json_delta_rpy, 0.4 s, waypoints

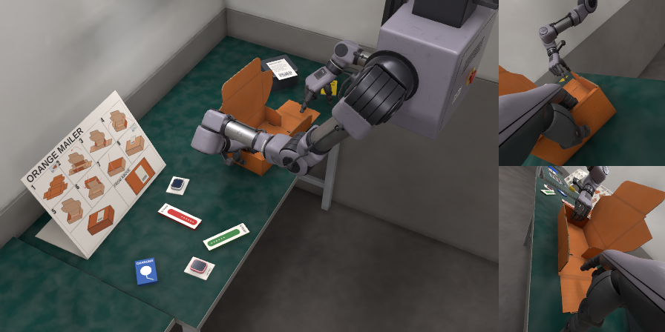R 427 -289 830, 3 4 -100, 55 83 5, 71, tips 15 -12 123, 26 105 125, 5 43 74, -11 40 66, -27 37 60. L 480 74 815, -4 -21 -98, 20 96 -21, 3, tips 16 -41 123, 22 -60 125, 5 -58 124, -12 -56 121, -30 -56 109. Base. Camera -282 1145 2112, 40 -58 -71, -82 -57 0

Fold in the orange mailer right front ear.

{"right": {"position": {"x": -69.0, "y": 10.0, "z": 1.4}, "rotation": {"roll": -0.3, "pitch": 0.5, "yaw": 5.9}, "thumb": {"thumb_x": 0.0, "thumb_y": -0.2, "thumb_z": 0.3}, "index": {"index_x": 0.0, "index_y": -0.2, "index_z": 0.2}, "middle": {"middle_x": 0.0, "middle_y": 0.0, "middle_z": -0.1}, "ring": {"ring_x": -0.4, "ring_y": 0.2, "ring_z": 0.4}, "little": {"little_x": -0.2, "little_y": -0.1, "little_z": 0.0}}, "left": {"position": {"x": -2.7, "y": -0.1, "z": -5.8}, "rotation": {"roll": 0.2, "pitch": 0.2, "yaw": 0.0}, "grip": 0.00, "thumb": {"thumb_x": 1.3, "thumb_y": -23.8, "thumb_z": -10.9}, "index": {"index_x": -1.0, "index_y": 16.1, "index_z": -6.0}, "middle": {"middle_x": 0.0, "middle_y": 8.9, "middle_z": -3.9}, "ring": {"ring_x": 0.0, "ring_y": 3.6, "ring_z": -1.5}, "little": {"little_x": 1.0, "little_y": 0.1, "little_z": -0.1}}, "base": {"forward": 0.1, "left": -0.1, "turn_left": 0.0}}
